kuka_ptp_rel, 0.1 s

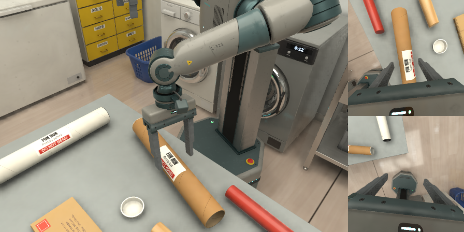R joints 109 7 -67 86 -71 115 -93, 521 42 322, 0 0 -100, 0 -100 0, 128. L joints -44 127 27 96 106 -71 -59, 582 524 72, -1 17 -98, 100 7 0, 87. Torso joints 620. Camera 823 992 636, -36 -69 -63, -89 45 0

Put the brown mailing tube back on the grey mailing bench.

L: PTP_REL {A1 1.55, A2 0.44, A3 0.43, A4 -0.57, A5 1.14, A6 -1.88, A7 -0.66}
